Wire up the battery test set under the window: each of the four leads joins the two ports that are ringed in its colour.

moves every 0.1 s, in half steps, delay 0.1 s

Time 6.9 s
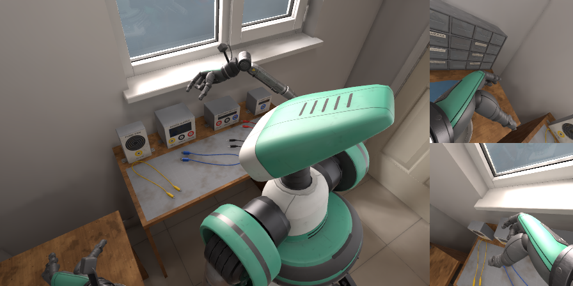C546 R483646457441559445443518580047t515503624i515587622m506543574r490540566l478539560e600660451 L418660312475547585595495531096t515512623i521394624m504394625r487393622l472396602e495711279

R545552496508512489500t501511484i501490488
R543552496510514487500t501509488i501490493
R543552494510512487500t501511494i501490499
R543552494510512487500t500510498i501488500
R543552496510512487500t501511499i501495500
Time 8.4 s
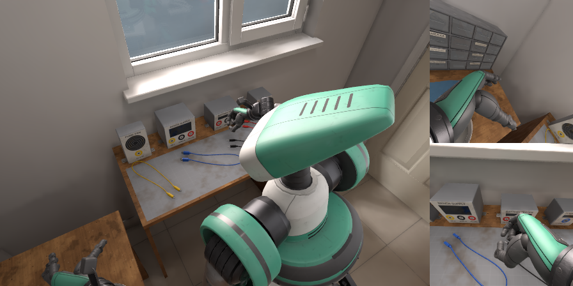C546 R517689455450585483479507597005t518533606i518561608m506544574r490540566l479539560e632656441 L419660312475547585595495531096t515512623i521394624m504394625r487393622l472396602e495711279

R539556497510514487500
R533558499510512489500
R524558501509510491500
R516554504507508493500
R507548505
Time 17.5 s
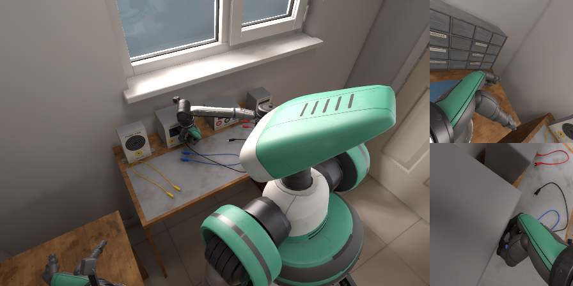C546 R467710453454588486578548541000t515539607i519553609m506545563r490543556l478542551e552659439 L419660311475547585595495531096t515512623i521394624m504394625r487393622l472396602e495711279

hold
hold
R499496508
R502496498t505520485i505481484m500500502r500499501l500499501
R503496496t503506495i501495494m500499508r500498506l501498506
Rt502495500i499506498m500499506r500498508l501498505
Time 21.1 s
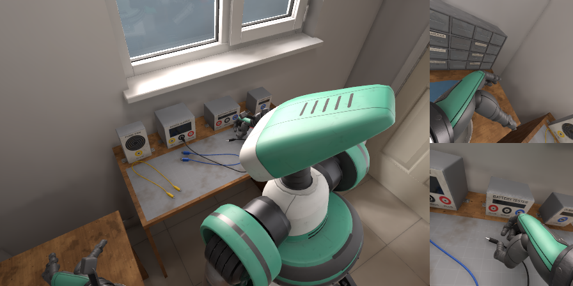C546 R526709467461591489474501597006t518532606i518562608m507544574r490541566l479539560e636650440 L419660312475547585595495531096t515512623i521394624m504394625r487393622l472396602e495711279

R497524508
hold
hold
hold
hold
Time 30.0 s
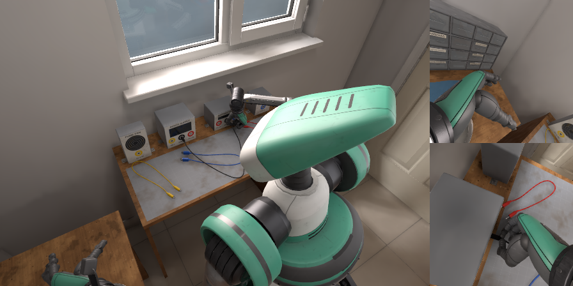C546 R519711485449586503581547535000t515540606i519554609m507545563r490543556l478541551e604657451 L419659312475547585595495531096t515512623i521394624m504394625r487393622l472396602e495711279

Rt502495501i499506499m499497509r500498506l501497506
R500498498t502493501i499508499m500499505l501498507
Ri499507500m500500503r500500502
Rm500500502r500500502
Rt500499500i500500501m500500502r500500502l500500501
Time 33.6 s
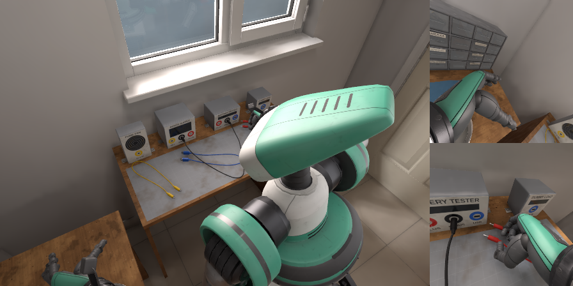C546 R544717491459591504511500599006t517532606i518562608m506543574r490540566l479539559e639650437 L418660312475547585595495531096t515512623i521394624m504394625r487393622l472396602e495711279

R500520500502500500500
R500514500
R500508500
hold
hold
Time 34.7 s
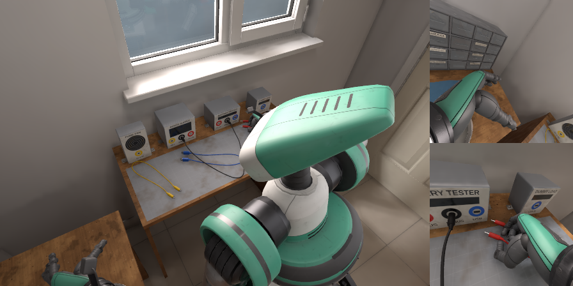C546 R544721491459591505511499599006t518532606i518562607m506543574r490540566l479539559e638651438 L419660312475547585595495531096t515512623i521394624m504394625r487393622l472396602e495711279

Ri501495500
Ri501495500
Ri500495500
Rt499501500i500495500
Rt500500498i501497498m500500499
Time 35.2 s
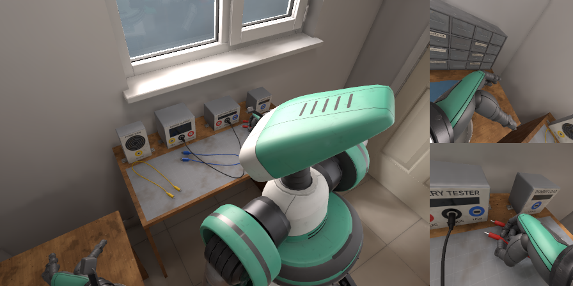C546 R544721491459591505511499599000t518536607i518556609m506543574r490540566l479539559e638651438 L419660312475547585595495531096t515512623i521394624m504394625r487393622l472396602e495711279

Rt500504496i501495496m500500497r500500497l500500498
R502502498t501508495i502493494l501500497
R505492495t500507497i501493497m500500497r500500497
R507480491500502500500t500504499i500496499m500500497r500500497l501501497
R508466487498504500500t500502499i500497499m500500497r500500497
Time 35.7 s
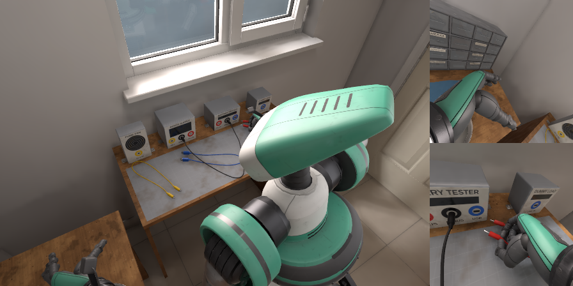C546 R545720491459591505511499599000t518537605i519553607m506544570r490540563l479539557e639650437 L418660312475547585595495531096t515512623i521394624m504394625r487393622l472396602e495711279

R505456480496506501500t500503499i500496499m500500497r500500497l500500498
R488450472492512503500m500500497r500500497l500500498
R471448462488520502500i501496498m500500497l500500498
R446452452484526502500t501506497i501495497m500500497r500501498l500501498
R429460448481528503500t501507497i501494497e433512545
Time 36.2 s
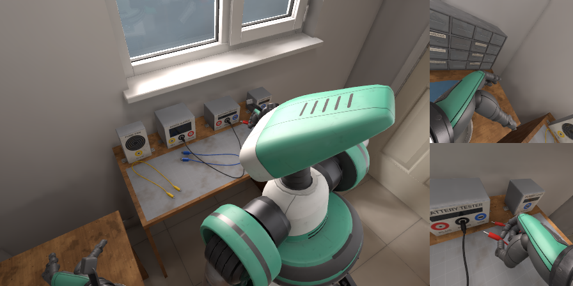C546 R540707482458591503526509596000t518536606i519553608m507544565r490540558l479540553e637649439 L419659312475547585595495531096t515512623i521394624m504394625r487393622l472396602e495711279

R419470444481530503500t501508496i501493496m500501498l500501499
R417476442481530503500t501509496r499501499l500501499
R416488440479530503500t501510495i502492495m500501499
R416494440479530503500i502491495r500501499l500501499
R415496442481530503500r500501499
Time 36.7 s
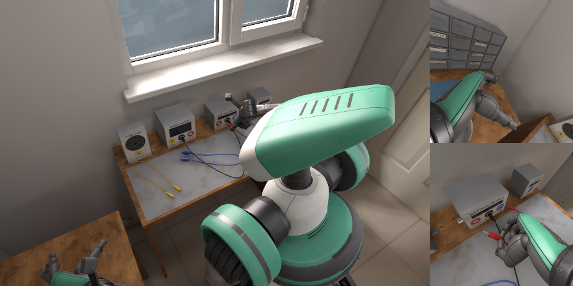C546 R520702468455589499548525584000t518537606i521553608m507545563r490542557l478541551e617653449 L419660312475547585595495531096t515512623i521394624m504394625r487393622l472396602e495711279

R415498442481530503500
R416498440481530505500e394510505
R418498440481530505500
R421498444481530503500
R426504449483528504500e413504486
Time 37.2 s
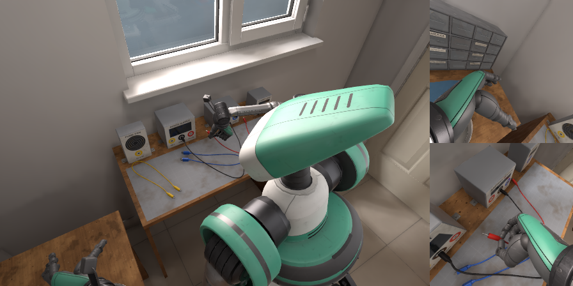C546 R497701452451587497568540562000t517537606i519553608m507545563r490542556l478542551e588657452 L418660312475547585595495531096t515512623i521394624m504394625r487393622l472396602e495711279

R441520463485522504500e435496487
R459532478487518504500e457504488
R477534493492512503500
R492530501
R497516504t501507497i501494497r500501500
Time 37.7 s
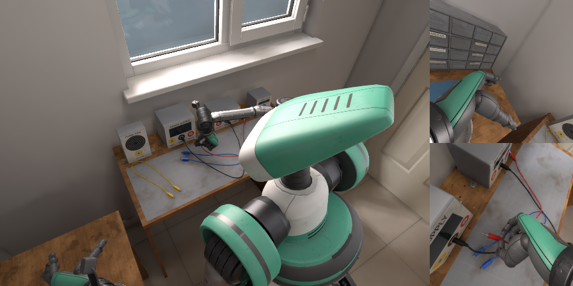C546 R484708445448586496576548544000t517537606i519553608m507545563r490542556l478542551e572659449 L418660312475547585595495531096t515512623i521394624m504394625r487393622l472396602e495711279

Rt501504498i501496498
hold
hold
R495502509496506497500l500500501
R489506519493512495500
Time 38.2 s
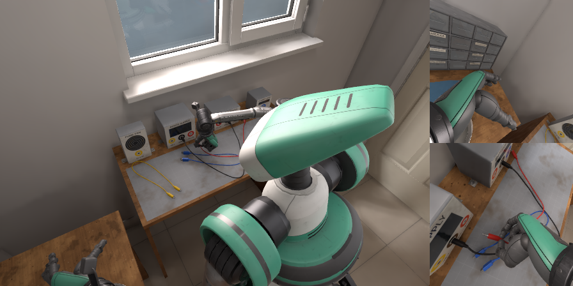C546 R484709445448586496576548544000t517537606i519553608m507545563r490543556l478542551e572660449 L418660312475547585595495531096t515512623i521394624m504394625r487393622l472396602e495711279

R484508526489516494500
R484506530487518492500
R484504528491514495500t501505498i500495497
R486500524t502506497i501494496l501500500
R489498519t501505498i501495497
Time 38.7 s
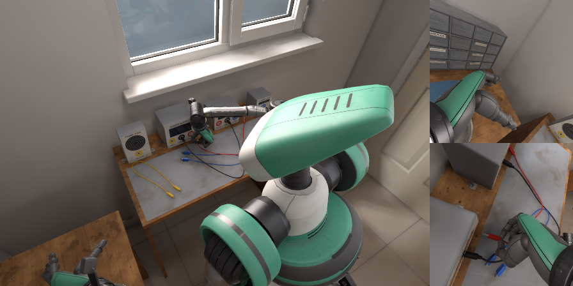C546 R480711452452588494583547529000t517537606i519553608m507545563r490543556l478542552e565660446 L418660312475547585595495531096t515512623i521394624m504394625r487393622l472396602e495711279

R492498515
R494500511
R495500509
R495498507m500500501
R495498505
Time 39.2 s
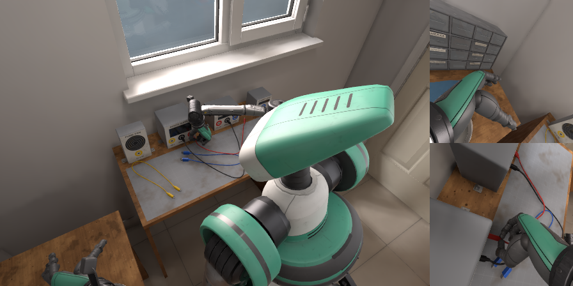C546 R478711456452588495583547529000t517537606i519553608m507545563r490543556l478542551e563659445 L418660312475547585595495531096t515512623i521394624m504394625r487393622l472396602e495711279

R497500506
R497500506
hold
R499498504t502506497i501494497
Rt502507497m500500499
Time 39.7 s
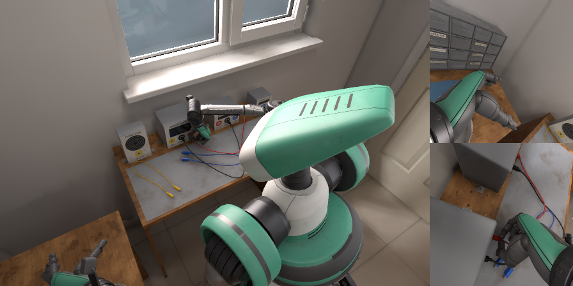C546 R477711457452588495583547529000t516537606i519553608m507545564r490543556l478542551e562659445 L419660312475547585595495531096t515512623i521394624m504394625r487393622l472396602e495711279

Rt502508496i501493496
Rt503511495i502490494
R497500506t504518489i504483488m500500501r500499501l500499501
R497498510t506525482i506477481l500499500
R496498512
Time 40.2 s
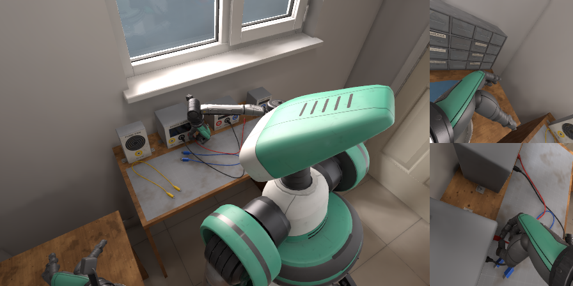C546 R477711458452588495583547529000t516538606i519553608m507545564r490542557l478541552e562659445 L419660312475547585595495531096t515512623i521394624m504394625r487393622l472396602e495711279

R497498510m500500499r500501499
R494496511t506525482l500501499
R494496515i506476480
R494496517
R494496517
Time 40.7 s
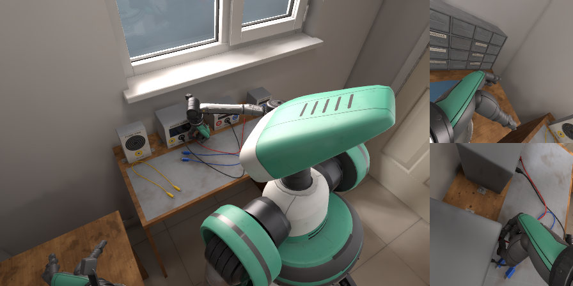C546 R477711459452588494583547529000t515540606i519553609m507545563r490543556l478542551e561659445 L419659311475547585595495531096t515512623i521394624m504394625r487393622l472396602e495711279

R493496519
R495496520
hold
hold
hold
R499498508t507524481
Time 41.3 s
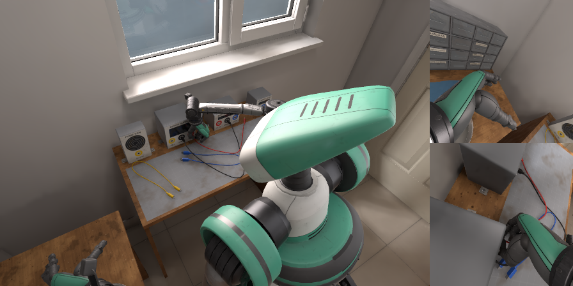C546 R476711460453588494583547529000t514540606i519553609m507545563r490543556l478542551e560658444 L419659311475546585595495531096t515512623i521394624m504394625r487393622l472396602e495711279

R502498498t506518487i505481485m500500502r500499502l500499501
R503500496t504505496i501495494m500499507r500496504l501498505
Rt503495500i500506498r500498508l501497506
Rt503493501i499508500m499499508r500499507l501498506
R502498500i499508501
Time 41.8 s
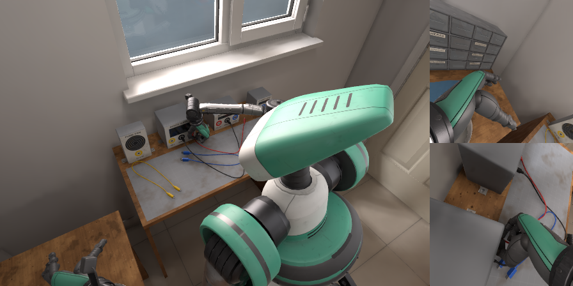C546 R476711459452588495583547529000t516537606i519556607m507544569r490540562l479539556e561658445 L418660312475547585595495531096t515512623i521394624m504394625r487393622l472396602e495711279

Ri499504501r500500502
R502496500t500498500m500500502l500500501
R511478495
R523458491500500498500
R540440489507504493500e526466516
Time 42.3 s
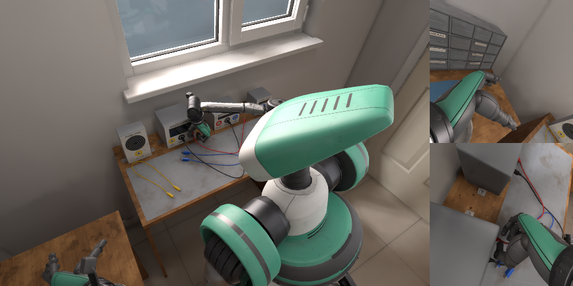C546 R478708459452588495583547529006t518532607i518562608m506543574r490540566l479539559e562658445 L418660312475547585595495531096t515512623i521394624m504394625r487393622l472396602e495712279

R551436493514506490500e527442520
R566460515514508486500e540434520
R581488542514510484500e548448519
R585500556516510484500e552456515
R585506558514508484500e551472513
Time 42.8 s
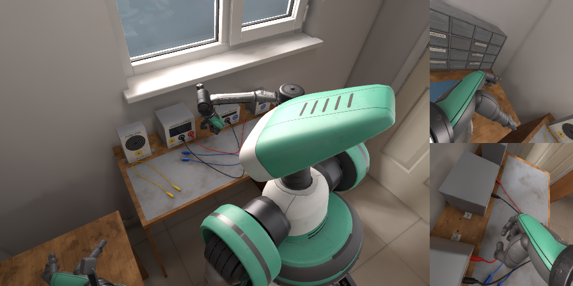C546 R495698463462592509590534528006t518531607i518562608m506543574r490540566l479539559e572645450 L418660312475547585595495531096t515512623i521394624m504394625r487393622l472396602e495711279

R583502558514508484500e547482511
R585502558516508484500e550474507
R583502558516508484500e546478504
R583504556516510484500e542492504
R583512556516510484500e542502504
